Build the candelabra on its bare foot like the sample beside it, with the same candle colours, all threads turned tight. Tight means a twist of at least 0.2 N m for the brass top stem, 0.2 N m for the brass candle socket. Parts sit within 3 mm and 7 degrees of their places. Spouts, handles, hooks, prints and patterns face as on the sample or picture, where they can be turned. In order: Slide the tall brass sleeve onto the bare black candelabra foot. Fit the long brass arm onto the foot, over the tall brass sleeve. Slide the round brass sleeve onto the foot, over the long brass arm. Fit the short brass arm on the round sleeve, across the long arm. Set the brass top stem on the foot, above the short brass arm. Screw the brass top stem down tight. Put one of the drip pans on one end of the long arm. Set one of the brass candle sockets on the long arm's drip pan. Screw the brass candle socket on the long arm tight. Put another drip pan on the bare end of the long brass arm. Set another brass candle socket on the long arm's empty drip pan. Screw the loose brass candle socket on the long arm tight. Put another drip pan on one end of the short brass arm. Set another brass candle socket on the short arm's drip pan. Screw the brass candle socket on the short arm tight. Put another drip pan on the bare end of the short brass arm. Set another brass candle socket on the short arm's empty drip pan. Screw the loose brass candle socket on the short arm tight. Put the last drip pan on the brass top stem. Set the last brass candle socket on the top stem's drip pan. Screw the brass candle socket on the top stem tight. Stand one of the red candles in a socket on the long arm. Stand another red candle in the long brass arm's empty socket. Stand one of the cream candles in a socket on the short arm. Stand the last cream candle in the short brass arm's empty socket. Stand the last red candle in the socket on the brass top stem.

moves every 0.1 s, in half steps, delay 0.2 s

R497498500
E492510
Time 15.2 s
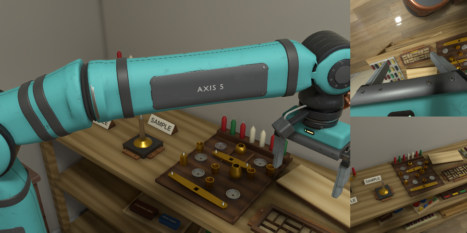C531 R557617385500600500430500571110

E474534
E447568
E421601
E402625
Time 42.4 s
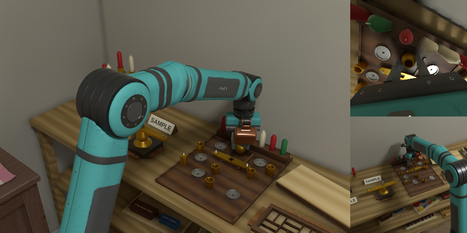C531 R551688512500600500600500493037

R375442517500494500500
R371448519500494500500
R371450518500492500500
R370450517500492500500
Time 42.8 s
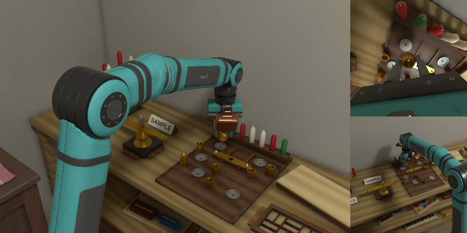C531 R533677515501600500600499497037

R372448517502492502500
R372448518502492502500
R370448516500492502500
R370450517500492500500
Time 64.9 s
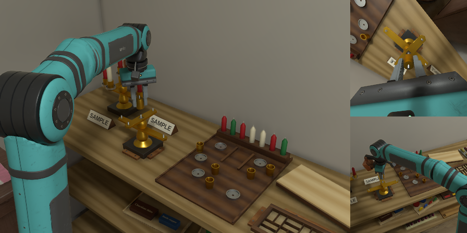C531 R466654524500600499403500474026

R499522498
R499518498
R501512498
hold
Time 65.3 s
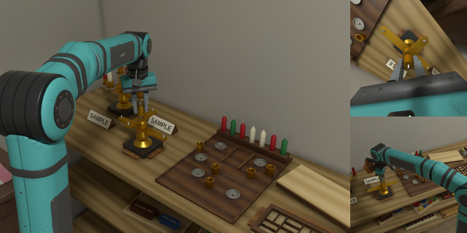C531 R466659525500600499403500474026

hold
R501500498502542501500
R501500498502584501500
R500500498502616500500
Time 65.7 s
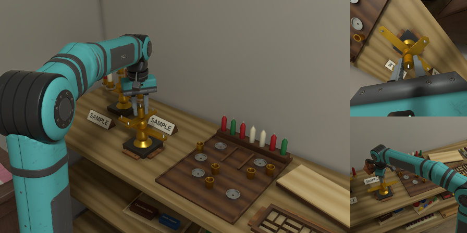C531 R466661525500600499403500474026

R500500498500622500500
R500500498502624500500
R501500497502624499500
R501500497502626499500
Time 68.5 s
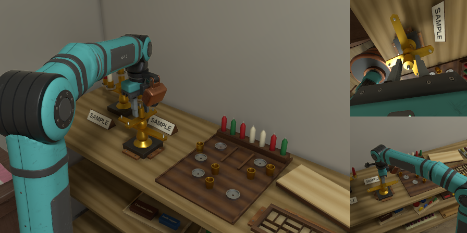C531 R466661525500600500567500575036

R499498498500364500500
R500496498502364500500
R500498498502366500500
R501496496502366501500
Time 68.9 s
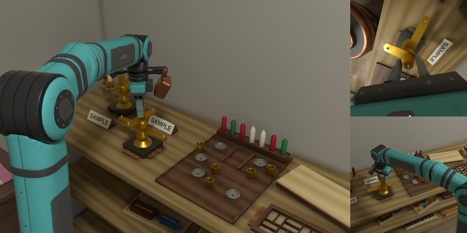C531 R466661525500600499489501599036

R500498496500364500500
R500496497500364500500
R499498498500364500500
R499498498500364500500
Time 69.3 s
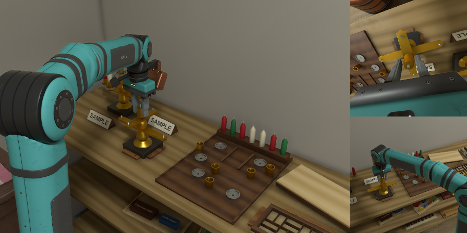C531 R466661525500600500419500559036

R500498498500364500500
R500496496500364500500
R501496496500366500500
R502496496500366500500
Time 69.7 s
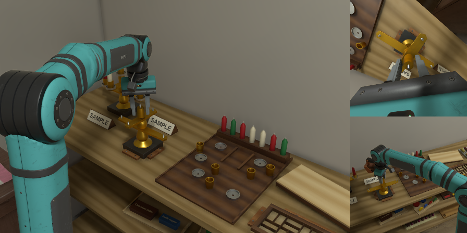C531 R466662525500600500402500480036

R501498498499364502500
R500498497499364501500
R499498498500364500500
R499496498500364500500
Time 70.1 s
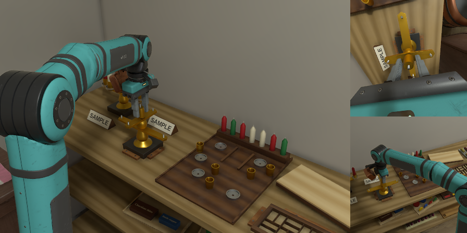C531 R466661525500600500449500414036

R500496498500364500500
R500498498500364500500
R501498498500364500500
R499498497500372500500
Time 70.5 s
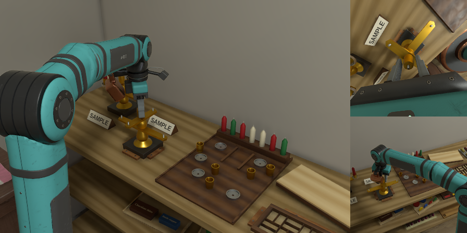C531 R466661525500600500529500404036

R500496497500412500500
R500498497500456500500
hold
hold
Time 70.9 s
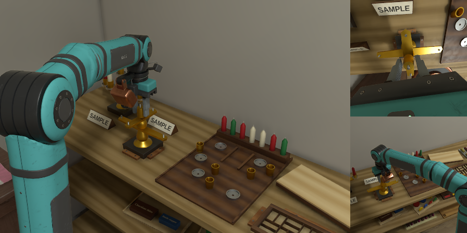C531 R466661525500600500587500451036

hold
R499496498500546500464
R499496498500592500500
R501496497500628500500
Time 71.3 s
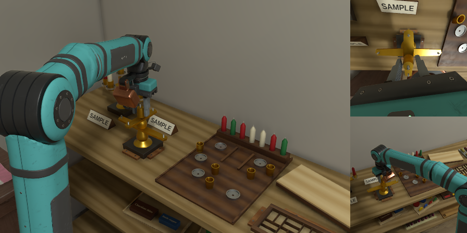C531 R466662525500600500590500456036

R500496497500636500500
R500496497500636500500
R499496497500636500500
R501496498500636500500
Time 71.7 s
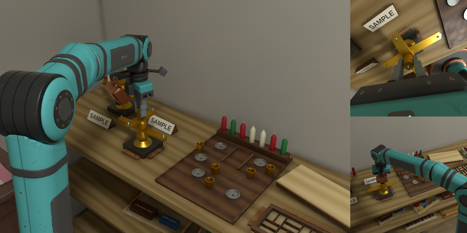C531 R466662525500600500545500411025

R500496498500636500500
R500496498500636500500
R499496498500636500500
R501496497500636500500
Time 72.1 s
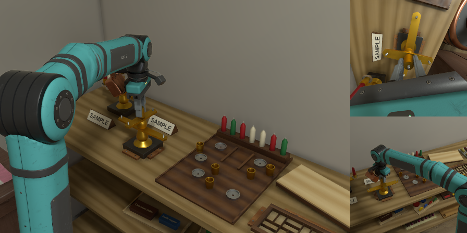C531 R466662525500600500454500411025

R500496497500636500500
R499496497500636500500
R501496498500636500500
R500496498500636500500
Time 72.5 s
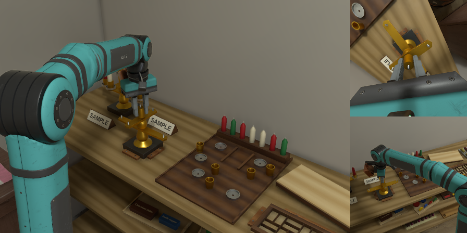C531 R466662525500600500407500464025

R500496498500636500500
R501496498500636500500
R501496497500636500500
R500496497500636500500
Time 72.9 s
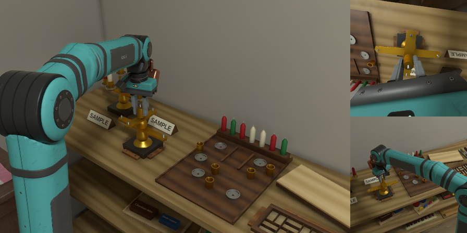C531 R466662525500600500411500545025

R501496498500636500500
R501496498500636500500
R501496498500636500500
R500496498500636500500
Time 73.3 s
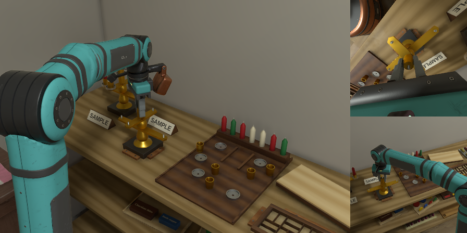C531 R466662525500600500484500599025

R502496498500636500500
R501496497500636500500
R501496497500636500500
R500496497500636500500
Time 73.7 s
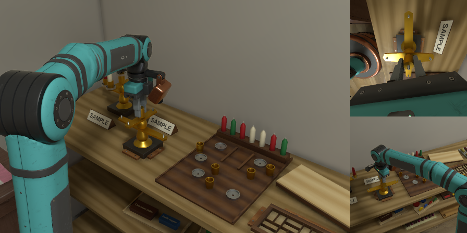C531 R466662525500600500554500584025

R501496496500628500500
R501496496500590500500
hold
hold
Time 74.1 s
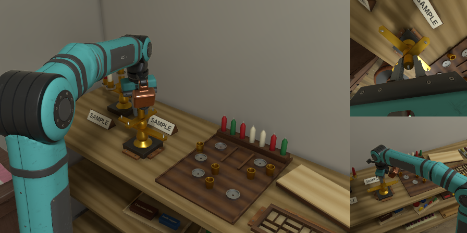C531 R466662525500600500600500509025

hold
R500496496500500500500
hold
hold
R500496496500452500510
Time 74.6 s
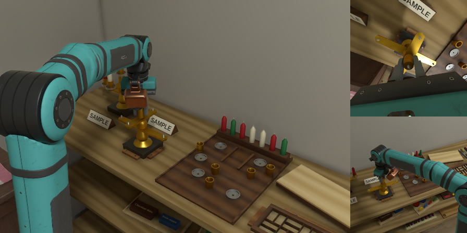C531 R466662525500600500600500498025

R500496496500406500500
R500496496500370500500
R500498498500364500500
R501498498500364500500
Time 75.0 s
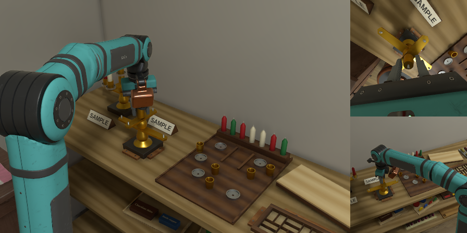C531 R466661525500600500595500531035

R501498498500364500500
R500498497501364499500
R499498498502364499500
R499496496502364499500
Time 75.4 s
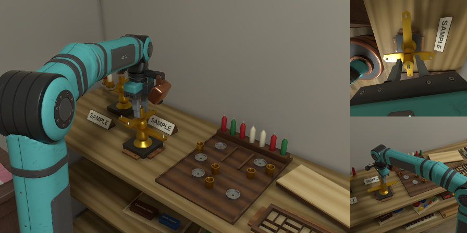C531 R466662525500600500541501591035

R500496498500364500500
R500496498500364500500
R501498498500364500500
R499498497500364500500
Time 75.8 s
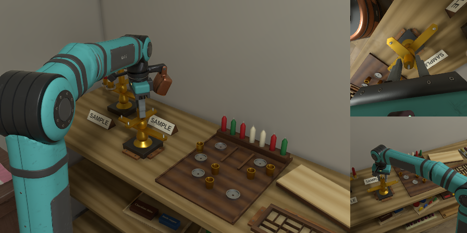C531 R466662525500600500450500587035

R500498497500364500500
R500496497500364500500
R501496497500364500500
R499496496500364502500
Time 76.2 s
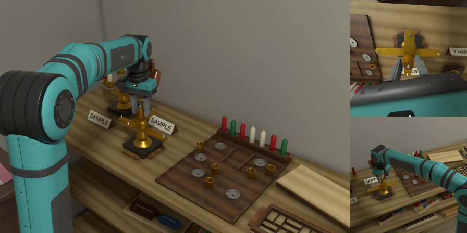C531 R466662525500600499402500521035

R500498496500364502500
R500498498500364500500
R501498498500364500500
R500498497500364500500
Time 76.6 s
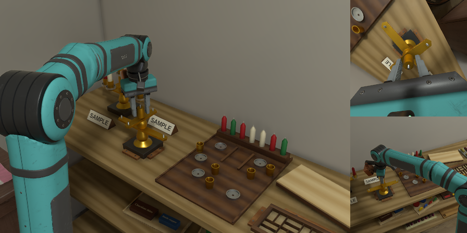C531 R466662525500600500413500451035

R500498497500364500500
R501496497501364502500
R499496498500364500500
R500496498500364500500
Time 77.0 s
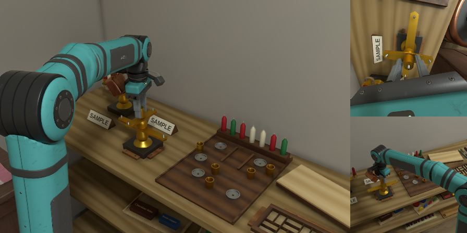C531 R466662525501600500478500402035

R498498498500364500500
R499498497500364500500
R499498497498372499500
R500498497498410499500
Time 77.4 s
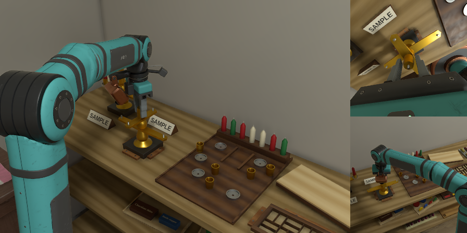C531 R466662525500600500558500418035

hold
R501496497500488500500
R501496497
hold
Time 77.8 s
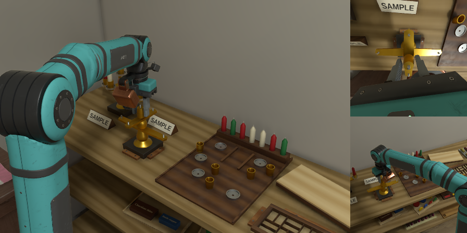C531 R466662525500600500590500456035

R501498497500508500465
R499498498500546500500
R499498498500592500500
R501498497500624500500
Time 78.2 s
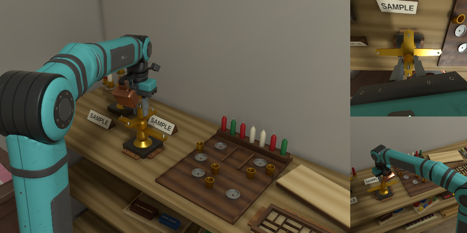C531 R466662525500600500589500454026

R500498497500634500500
R500498497500636500500
R501498498500636500500
R501498498500636500500
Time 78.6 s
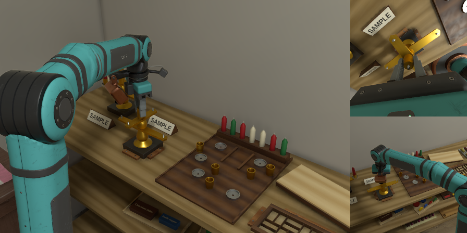C531 R466662525500600500536500407025

R500498498500636500500
R500498498500636500500
R501498497502636499500
R501498497502636499500
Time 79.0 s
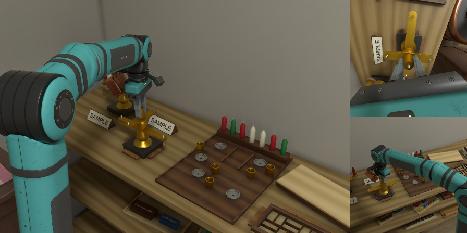C531 R466662525500600500455500411025

R500498497500636500500
R499498497500636500500
R501498498500636500500
R500498498500636500500
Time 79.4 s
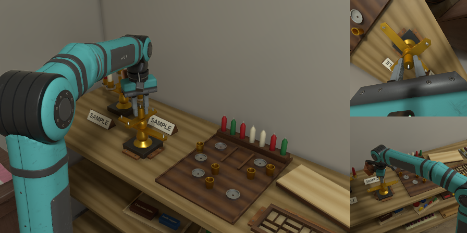C531 R466662525500600500404500473025

R500498498500636500500
R501498498500636500500
R501498497500636500500
R500498497500636500500
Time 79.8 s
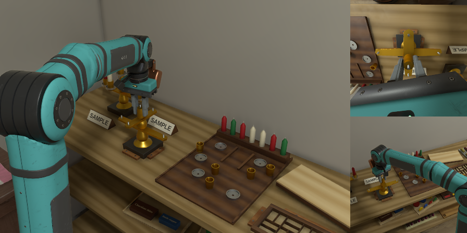C531 R466662525500600500416500554025

R500498497500636500500
R501498498500636500500
R501498498500636500500
R500498498500636500500
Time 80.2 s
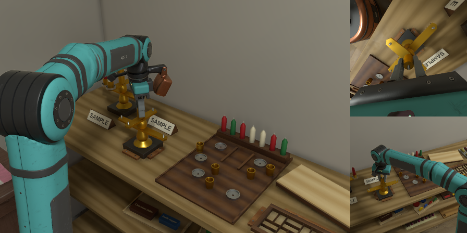C531 R466662525500600500483500599025

R500498498500636500500
R501498497500636500500
R501498497500636500500
R500498497500636500500
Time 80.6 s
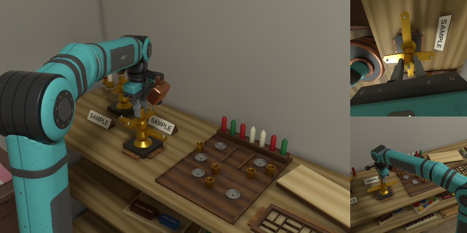C531 R466662525500600500562500579025

R499498497500630500500
R501498498500590500500
R500498498500546500500
hold
